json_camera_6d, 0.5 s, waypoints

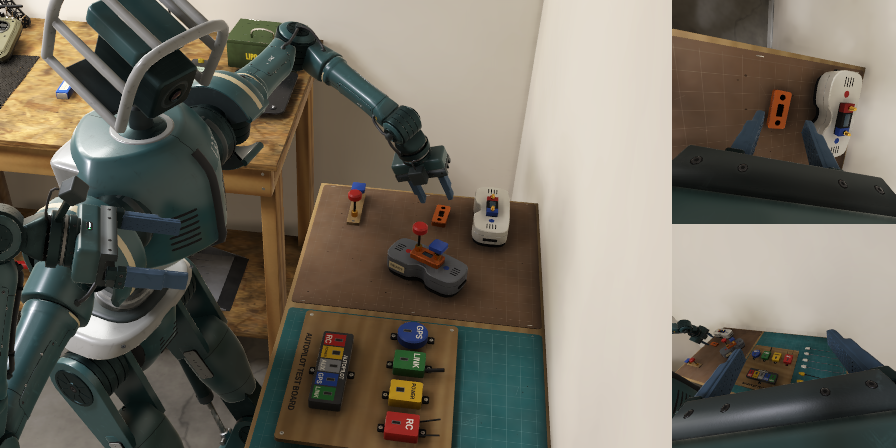R -205 36 1100, 94 12 33, 22 53 -82, 110. L 215 -63 1880, 40 65 65, 89 -10 -44, 52. Base. Camera 1162, 1 -79 -61
{"right": {"position": [-0.205, 0.036, 1.100], "rotation": [0.276, -0.839, -0.470, 0.221, 0.531, -0.818], "gripper": 0.110}, "left": {"position": [0.215, -0.063, 1.880], "rotation": [0.219, -0.753, 0.620, 0.892, -0.103, -0.440], "gripper": 0.052}, "base": [0.000, 0.000, 0.000]}

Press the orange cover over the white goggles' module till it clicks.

{"right": {"position": [-0.205, 0.036, 1.100], "rotation": [0.276, -0.839, -0.470, 0.221, 0.531, -0.818], "gripper": 0.110}, "left": {"position": [0.220, -0.059, 1.885], "rotation": [0.243, -0.710, 0.660, 0.928, -0.028, -0.372], "gripper": 0.052}, "base": [0.000, 0.000, 0.000]}
